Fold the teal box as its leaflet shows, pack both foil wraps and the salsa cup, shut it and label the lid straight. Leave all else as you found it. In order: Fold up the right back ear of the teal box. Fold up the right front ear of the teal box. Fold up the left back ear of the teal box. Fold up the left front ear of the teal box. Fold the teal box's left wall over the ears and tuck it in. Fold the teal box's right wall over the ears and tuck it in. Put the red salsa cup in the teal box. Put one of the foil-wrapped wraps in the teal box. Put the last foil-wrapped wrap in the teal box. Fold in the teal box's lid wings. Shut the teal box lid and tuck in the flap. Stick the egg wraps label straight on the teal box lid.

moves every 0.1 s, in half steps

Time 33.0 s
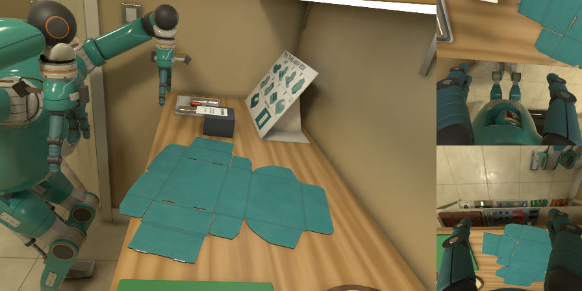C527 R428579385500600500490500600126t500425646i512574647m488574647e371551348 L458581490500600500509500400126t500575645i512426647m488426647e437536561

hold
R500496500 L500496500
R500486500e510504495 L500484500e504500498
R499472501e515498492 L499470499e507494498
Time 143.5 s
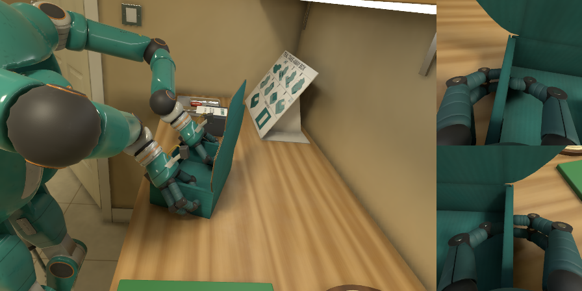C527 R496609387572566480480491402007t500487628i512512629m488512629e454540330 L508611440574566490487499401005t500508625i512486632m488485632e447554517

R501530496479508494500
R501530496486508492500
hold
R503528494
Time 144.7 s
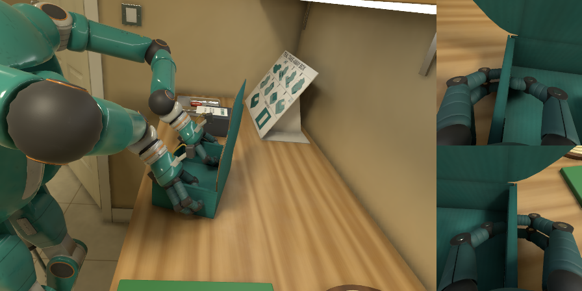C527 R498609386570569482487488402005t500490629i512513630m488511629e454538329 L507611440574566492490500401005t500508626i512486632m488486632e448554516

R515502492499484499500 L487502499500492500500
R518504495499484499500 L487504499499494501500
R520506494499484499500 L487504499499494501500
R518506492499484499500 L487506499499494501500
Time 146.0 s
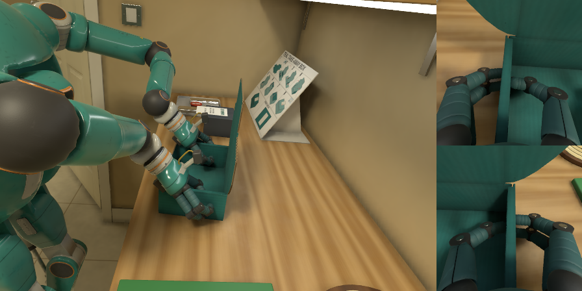C527 R503610385573568495498494400008t500488629i512514630m488511629e451536322 L504611440574568498497501400007t500509626i512485634m488485633e449555513

R497492500511506502500t500499500i500501500m500501500 L503492511499504504500t500501500i500499500m500499500
R492472500508502512500t500497500i500504500m500504500 L498468511498504514500t500503500i500496500m500496500
R489452498505500521500t500486500i500513501m500513501 L492446509495504523500t500515502i500489498m500489499
R484444496507498528500t500486500i500508501m500509501 L483438506494504530500t500515503i500493498m500493499
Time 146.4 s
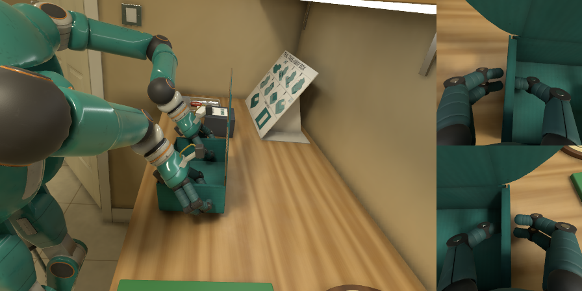C527 R501604385567574497496500400017t500483630i512518630m488516630e450531319 L503605442566575496495499400016t500514627i512482633m488481632e449549516

R481442494510496531500t500487500i500507501m500508501 L479442508493502534500t500514502i500495498
R478444491511494532500t500490501i500509500m500510501 L481448512490498534500t500512501i500490499m500491499
R472452474507486528500t500494501i500507500m500509500 L481456521488490530500t500511505i500483509m500483509
R464460450502478524500t500497501 L480468531487482526500t500513512i500481514m500481514
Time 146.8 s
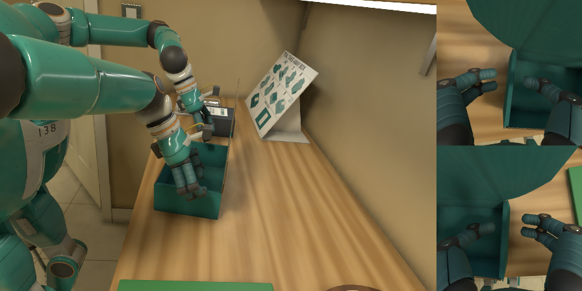C527 R496592382549587506501506400042t500468631i512528631m488527631e444520311 L498593444547588491499491400044t500531630i512470633m488471633e447538521

R458468434501474523500t500500499 L479474538485478525500t500512513
R455468431501472520500 L479476538485476525500
R455470431502470518500 L479476538488476525500
R455470431504470517500 L479476538491476524500t500501502
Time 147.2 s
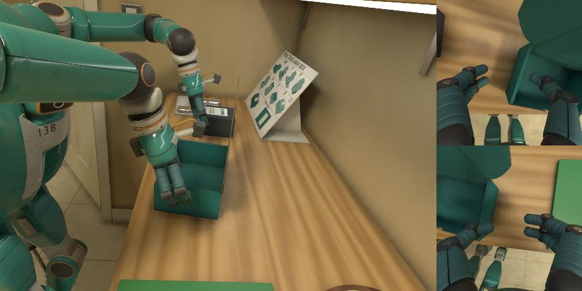C527 R486585367533593516521509403045t500468630i512530631m488530630e428514296 L493587452532594489519482403069t500543644i512457645m488457645e442534527

R458470431504470517500 L479476538491476524500
R456470432505470515500 L480476539491476524500t500501500
R470480453505478513500 L480478539493474526500
R488492481 L480476536494474524500
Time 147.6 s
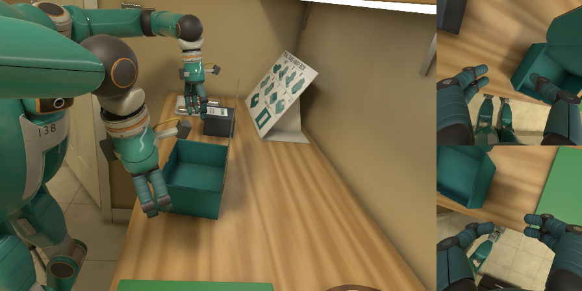C527 R477578354520595525539516409045t500468630i512530631m488530630e414512287 L488582461516598487540481410070t500544644i512457645m488457645e438531531

L487484526495482517500
L495494512
hold
hold
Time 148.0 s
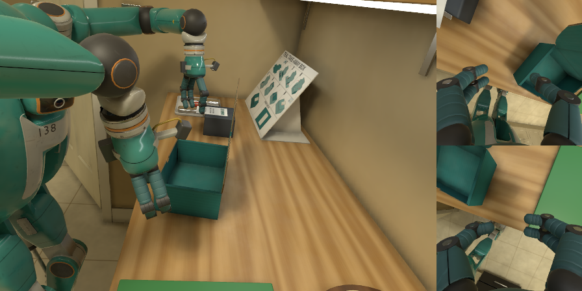C527 R476578354518595525539516410045t500468630i512530631m488530630e414512287 L486580464510598485548482414070t500544644i512457645m488457645e436530533

hold
hold
hold
R499502499
hold
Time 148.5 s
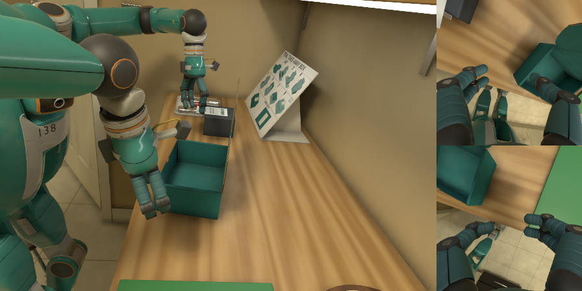C527 R476578354518595525539516409045t500468630i512530631m488530630e414512287 L486580464510598486548482414070t500544644i512457645m488457645e436530533

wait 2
Lt500502501i500498501m500498501
Lt500511503i500489503m500489503
Lt500521503i500478503m500478503
Lt500525501i500477501m500477501
Lt500520499i500480499m500480499
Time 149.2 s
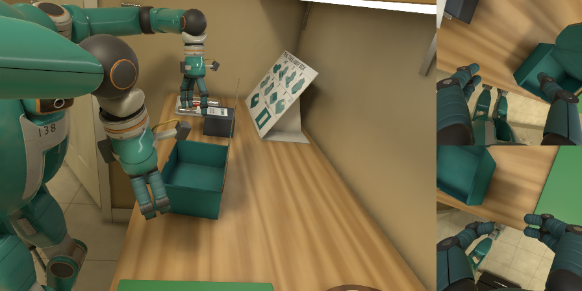C527 R476578354518595525539516409045t500468630i512530631m488530630e414512286 L486580464510598486548482414108t500563648i512438648m488438649e436530533

Li500488498m500488498
Lt500506499
Lt500502499
Lt500499500i500501500m500501500
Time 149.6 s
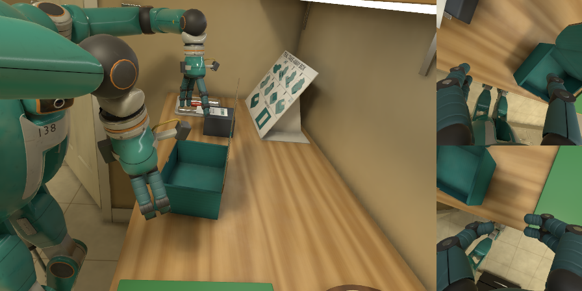C527 R476578354518595525539516409045t500468630i512530631m488530630e414512286 L486580464510598486548482414126t500575646i512426647m488426647e436530533

L498502528500490503500t500490500i500510500m500510500
L497506565500478506500t500488500i500512500m500512500
L498508588502470507500t500490499i500511499m500510499
L497508592502468507500t500492499i500511499m500510499
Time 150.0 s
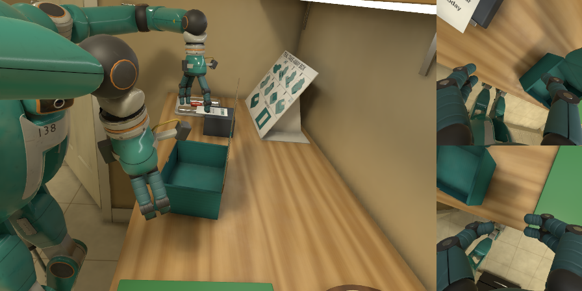C527 R476578354518595525539516409045t500468630i512530631m488530630e414512286 L486581476509599487560485422109t500564646i512438647m488438647e430529538

R500500500 L498506591502468507500t500494500i500511500m500511500
L498506591502470507500t500494500i500511500m500512500
L496508589503470506500t500494500i500506500m500505500
L496508589503468506500t500493500i500504500m500504500
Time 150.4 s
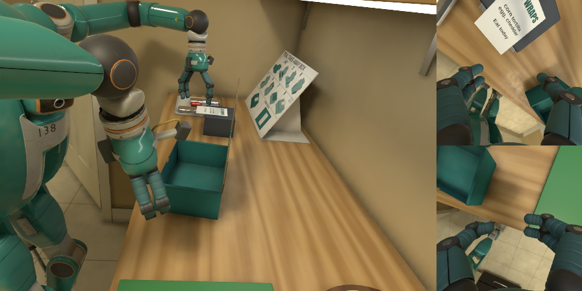C527 R476578354518595525539516409045t500468630i512530631m488530630e414512286 L485582496507599490578489438090t500556646i512450646m488449647e420526545

L498506591503468506500t500498500m500501500
L498506591503468506500t500495501i500509500m500509500
L496506589503468506500t500499500i500501500m500502500
L496508589503470506500t500496500i500503500m500503500
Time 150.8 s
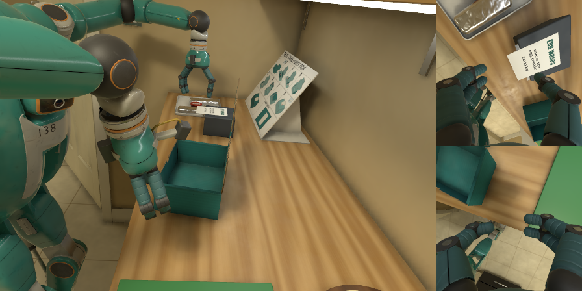C527 R476578354518595525539516409045t500468630i512530631m488530630e414512286 L484584516504600493591493459080t500552646i512455646m488454647e412524548

L498508591504470504500t500498499i500497500m500497500
L498508591504468504500
L498506591504468504500e486490503
L496508589504468504500
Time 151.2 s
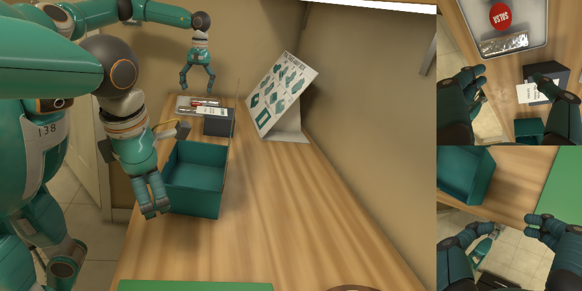C527 R476578354518595525539516409045t500468630i512530631m488530630e414512286 L483585536502600497598498481080t500549645i512452646m488452647e408523549

L496506589504468504500i500499500
L496508589504470504500t500498500i500502500m500501500
L497512571504476501500t500495500i500505500m500510500
L499520545503484500500
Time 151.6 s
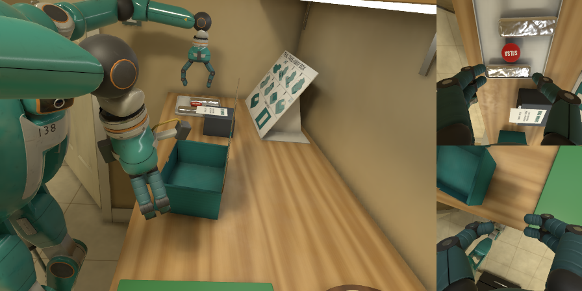C527 R476578354518595525539516409045t500468630i512530631m488530630e414512286 L483587553500600499600500501079t500549645i512453646m488452647e408523549

L501524523503492500500i500505500m500505500
L502528507t500498500i500505500m500503500
L500530500t500498500i500505500
L499532499t500496500m500502500
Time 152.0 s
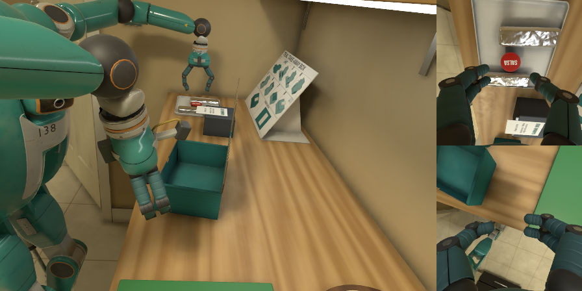C527 R476578354518595525539516409045t500468630i512530631m488530630e414512286 L483593557500600500600500507068t500544645i512459646m488460647e409525549

L500532500t500499500i500501500m500501500
L500530500t500491499i500507499m500507499
L500520500t500499500i500501500m500501500
L500508500t500498500
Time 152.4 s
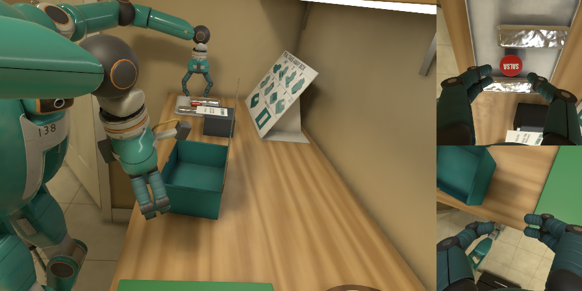C527 R476578354518595525539516409045t500468630i512530631m488530630e414512286 L483599557500600500600500507057t500538645i512464646m488464646e409527550

hold
Lm500498500
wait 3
L500498500
hold
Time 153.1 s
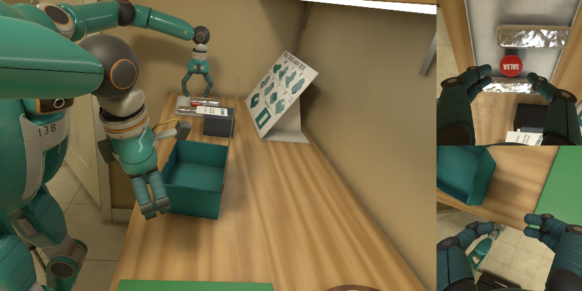C527 R476578354518595525539516409045t500468630i512530631m488530630e414512286 L483599557500600500600500507061t500540645i512462646m488461647e409527550

hold
hold
L501522501
L504542501
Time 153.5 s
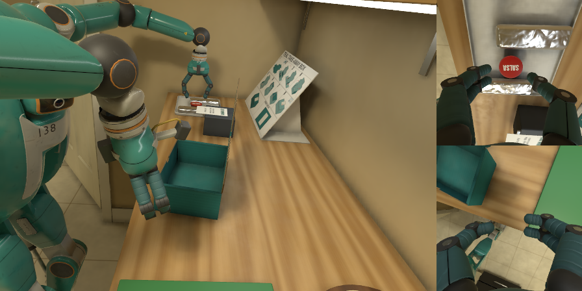C527 R476578354518595525539516409045t500468630i512530631m488530630e414512286 L483602557500600500600500507061t500540645i512462646m488461647e409528550

L506546503
L504534501
L501528501
L500524500
